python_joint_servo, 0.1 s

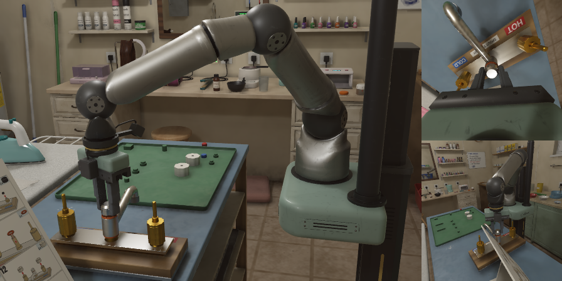R joints -69 45 -40 80 30 66 142, 466 427 124, 0 0 -100, -90 44 0, 31. Torso joints 525. Base. Camera 48 1176 538, 24 -92 -32, -97 -24 -3
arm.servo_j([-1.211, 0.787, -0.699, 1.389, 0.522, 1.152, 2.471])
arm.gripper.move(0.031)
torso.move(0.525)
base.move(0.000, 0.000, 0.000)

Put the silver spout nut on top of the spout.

arm.gripper.move(0.042)
